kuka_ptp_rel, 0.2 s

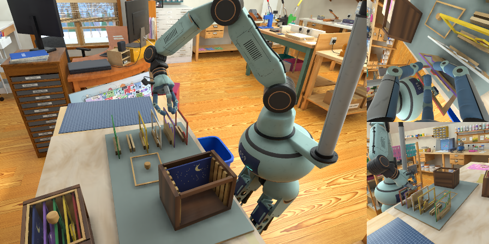R joints 39 27 98 39 86 34, 389 -135 1062, 1 74 -67, -1 -67 -74, 25, tips 0 -20 147, 18 10 146, -18 10 146. Torso joints 289. Base. Camera 635 644 1501, -32 -80 -52, -93 36 2

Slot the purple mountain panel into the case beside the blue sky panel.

PTP_REL {A1 -0.02, A2 1.17, A3 0.18, A4 0.08, A5 -1.06, A6 -0.85}
GRIP(25.5)
